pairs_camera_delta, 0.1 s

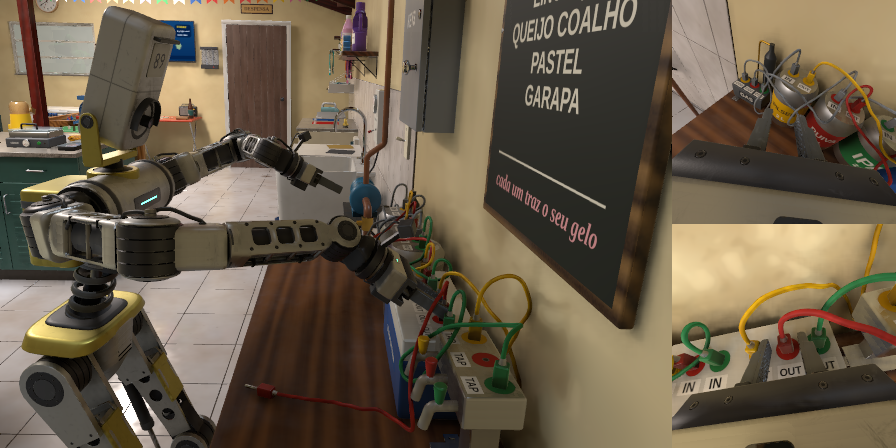R 175 137 875, 82 54 17, 1 29 -96, 38. L -4 -99 1384, 80 38 46, 39 26 -88, 32. Base. Camera 553, 2 -96 -28

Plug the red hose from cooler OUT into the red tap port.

R: position x=-1 y=+3 z=+0 rotation rx=-0.1 ry=+0.0 rz=+0.2 | L: position x=+0 y=+0 z=+0 | base forward=+0 left=+0 turn_left=+0.0
